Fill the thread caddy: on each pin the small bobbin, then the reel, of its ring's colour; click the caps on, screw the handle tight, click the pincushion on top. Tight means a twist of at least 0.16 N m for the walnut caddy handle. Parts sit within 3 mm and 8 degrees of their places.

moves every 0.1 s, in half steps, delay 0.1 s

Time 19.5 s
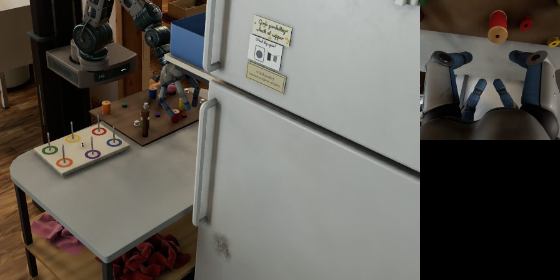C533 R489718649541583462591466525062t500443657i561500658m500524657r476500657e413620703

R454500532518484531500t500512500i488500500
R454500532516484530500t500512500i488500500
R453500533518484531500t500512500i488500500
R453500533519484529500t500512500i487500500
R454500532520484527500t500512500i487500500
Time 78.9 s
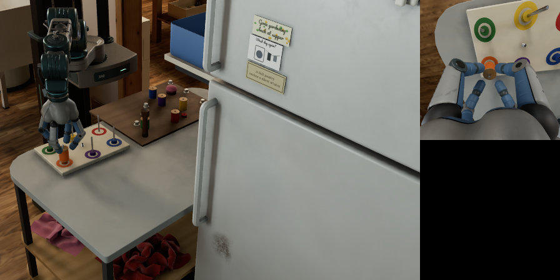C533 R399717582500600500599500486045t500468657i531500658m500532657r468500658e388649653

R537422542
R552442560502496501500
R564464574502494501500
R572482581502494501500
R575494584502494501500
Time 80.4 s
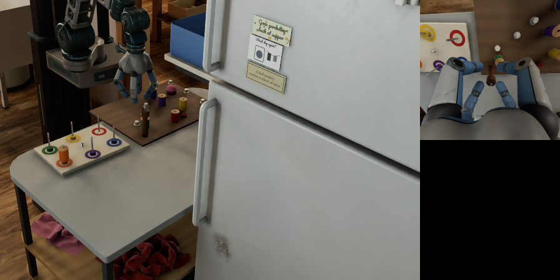C533 R452705642500600500600500501047t500467657i533500657m500533657r467500658e402623691

R573516583500494500500
R573518583502494501500
R573520583503494499500
R571522583501494498500
R572524581500494500500
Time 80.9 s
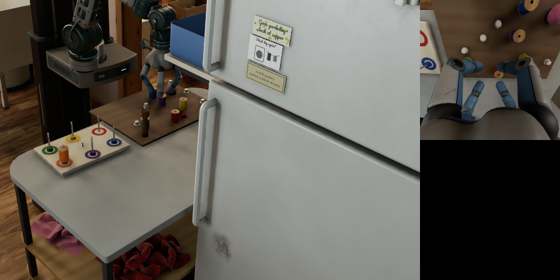C533 R471711665500600500600500506047t500467657i533500657m500533657r467500658e411622698

R569526578500494500500
R564528574501494498500e544512513
R551530562501494498500
R539530545
R522532526
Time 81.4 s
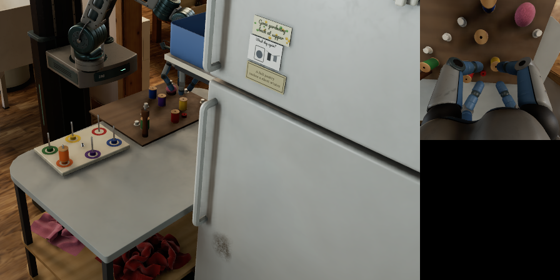C533 R486718682500600500599500510047t500467657i533500657m500533657r467500658e423625702

R509530510
R500520500
hold
hold
hold
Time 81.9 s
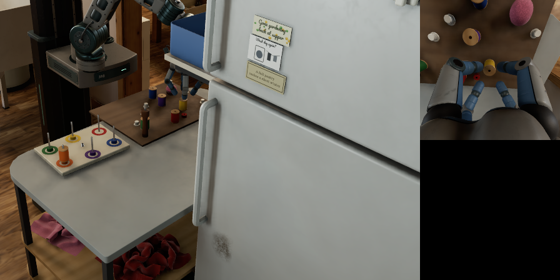C533 R488723683500600500599500511047t500467657i533500657m500533657r467500658e425626702

hold
R501518498
R499534497
R499542497
R500542500
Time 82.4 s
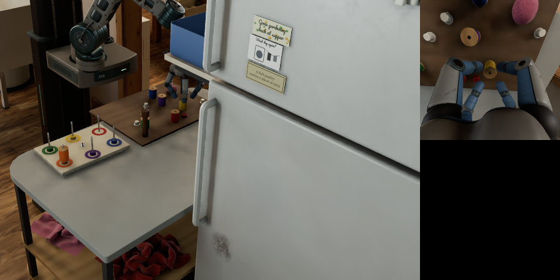C533 R487728683500600500599500511047t500467657i533500657m500533657r467500658e427627701

R500532500
R499522502
R500510500
R500504500
hold
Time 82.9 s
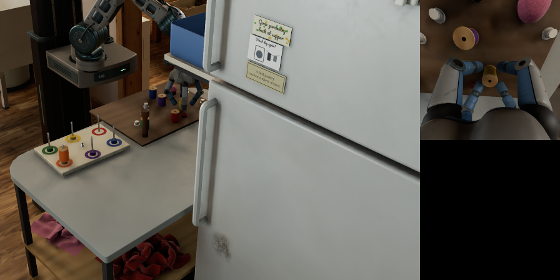C533 R488734683500600500599500511047t500467657i533500657m500533657r467500658e430629700

hold
Rt500505500i496500500m500496500r505500500
hold
Rt500505500m500496500r505500500
Rt500505500i496500500m500496500r505500500
Rt500505500m500496500r505500500
Rt500505500i496500500m500496500r505500500
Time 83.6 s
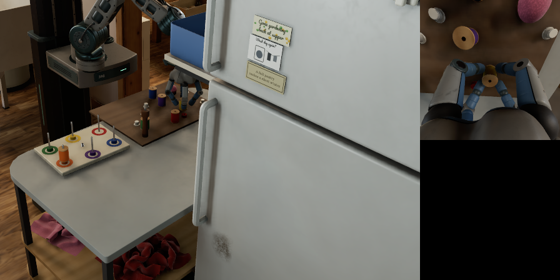C533 R488734683500600500599500511034t500475657i528500657m500528657r474500658e430628700

Rt500505500i496500500m500496500r505500500
Rt500502500m500496500r505500500
Rt500499500i496500501m500501500r500500499
Rt500503498i497500498m500496498r505500497
R498498499t500507497i493500496m500491496r510500495
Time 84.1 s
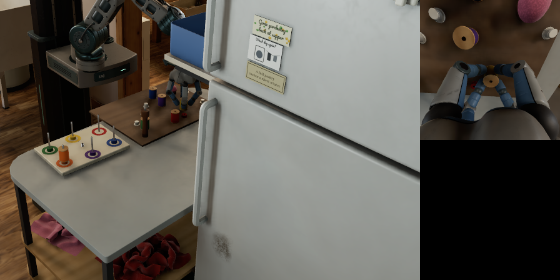C533 R488733683500600500599500511029t500477658i524500658m500526657r477500658e430628700

R493480495i493500496
R485460490r509500497
R461452472
R437458452
R418466439
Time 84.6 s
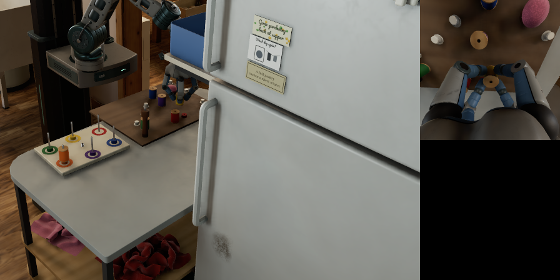C533 R480725677501600500599499511027t500479657i524500657m500525657r478500657e420625699

R411474436
R410478434
R410480432t500507497i491500496m500490496r510500495
R410480434i490500496m500489496r512500495
R409480435t500508496m500488495r512500494
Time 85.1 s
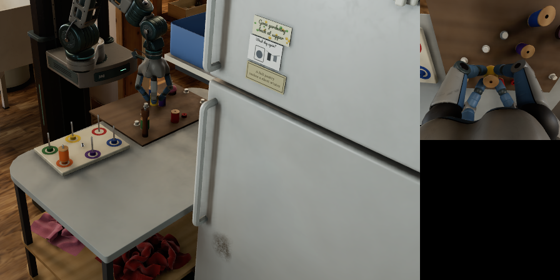C533 R456719660501600500599499511027t500479657i524500657m500524657r478500657e402621696

R410480434t500508497i489500496
R410480432
R410480432r512500495e450502485
R408480433
R407480435
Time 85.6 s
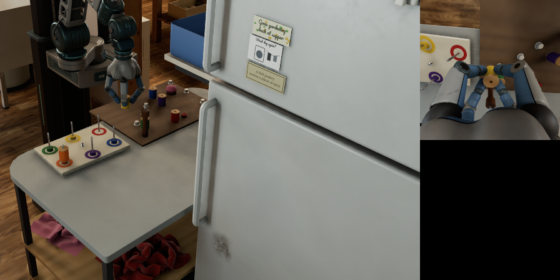C533 R432713642501600500599499511026t500479657i523500657m500524657r478500657e389621693

R410480434
R412480432
R410480434
R413482435
R418486439
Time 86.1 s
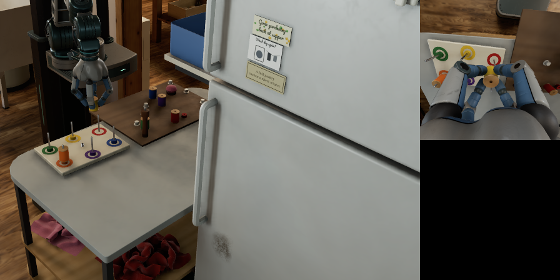C533 R408708625501600500599499511026t500479657i523500657m500524657r478500657e380622688

R431496450
R448506463
R472518479
R490524492
R500518500
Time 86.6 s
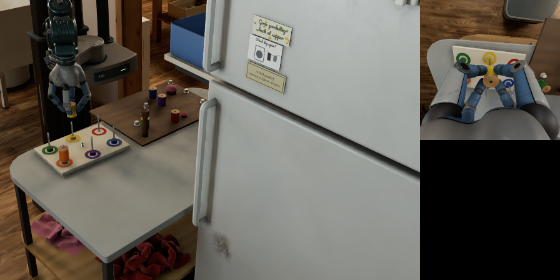C533 R397711616501600500599499511026t500479657i523500657m500524657r478500657e377625682

R502508501
hold
R500500500
hold
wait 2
R500508500
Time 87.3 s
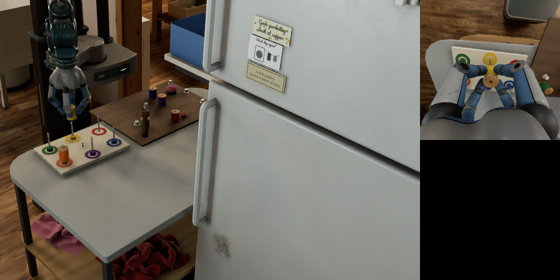C533 R397712616500600500599500511026t500479657i523500657m500524657r478500657e377625682

R500518500
R500522500
R500522500
R500534500
R502548501
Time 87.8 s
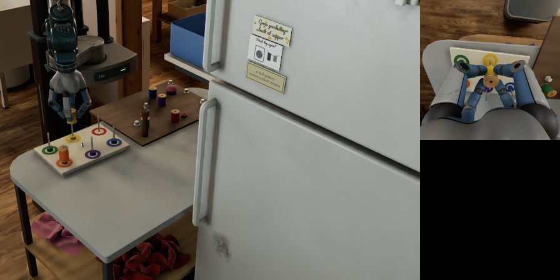C533 R397717616500600500599500510026t500479657i523500657m500524657r478500657e378626680

R502552501
R502546501
R502534501
R502524501
R502512501
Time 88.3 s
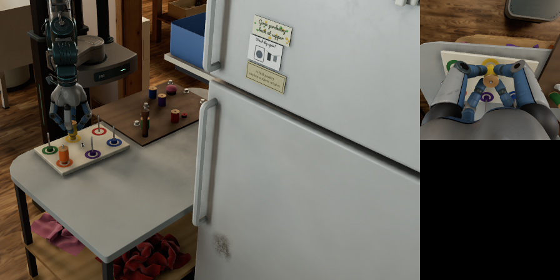C533 R397728616500600500599500510026t500479657i523500657m500524657r478500657e379628677

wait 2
R502500501t500504499i494500498m500494498r506500498
Rt500499500i501500500m500499500r501500500
R502498501t500498500i502500500m500502500r498500500
R502492501t500496500i504500500m500504500r496500500
R500468500t500493500i507500500m500508500r492500500
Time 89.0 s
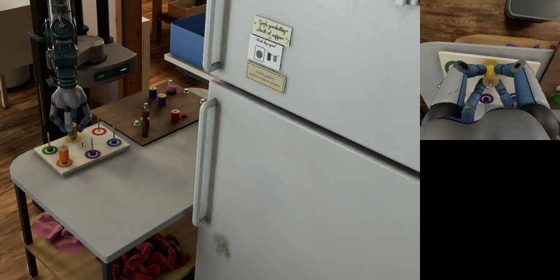C533 R397728616500600500599500511030t500476658i525500657m500525657r476500658e379628677

R502440501t500492499i505500500m500505500r493500499
R509418505t500496499i502500500m500502500e491484529
R521412512t500499500r499500500
R538424523
R560446534
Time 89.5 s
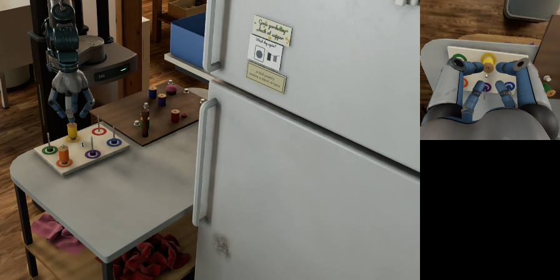C533 R400711618501600499599500510042t500469657i530500657m500531657r470500657e378624685

R578474543
R588492549
R593502553502502501500
R593506553
R593510553
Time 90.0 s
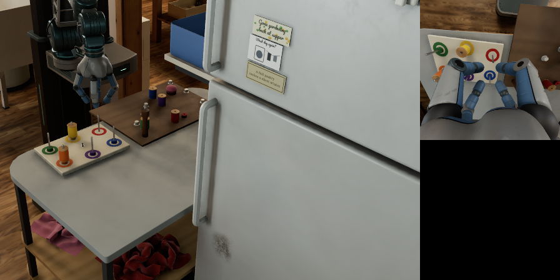C533 R422706630500600500600500510042t500469657i530500657m500530657r470500658e387622690

R593510553
R593510553
R593510553500502500500
R593512553
R593514553
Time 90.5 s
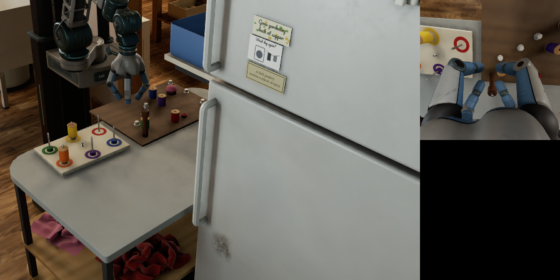C533 R446709644499600500600501509042t500469657i530500657m500530657r470500658e399622693

R592516552e549510500
R592518552501500498500
R590520551
R592522550
R592524550500502500500
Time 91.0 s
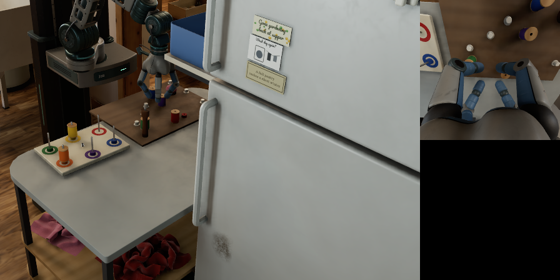C533 R471713658500600500600500508042t500469657i530500657m500530657r470500658e415625694

R585526547
R571530540
R551532528
R527532514
R509530505
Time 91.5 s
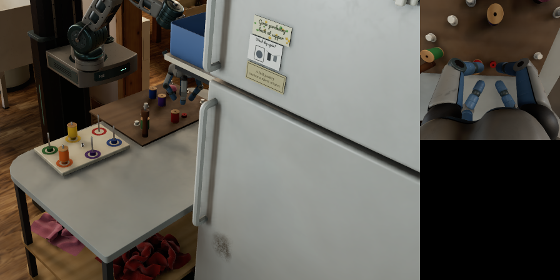C533 R489721668499600500600501507042t500470657i530500657m500530657r470500658e429629695

R499520502
hold
hold
hold
R497520501
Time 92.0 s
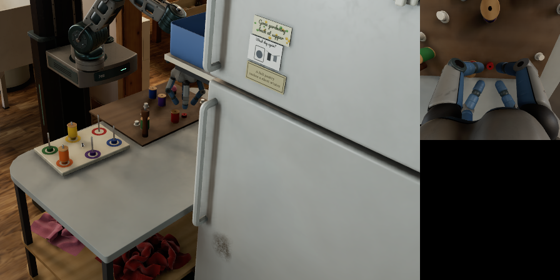C533 R489725668500600500600500507042t500469657i530500657m500530657r470500658e429630695

R497540501
R499550502
R500548500
R500538500
R500528500
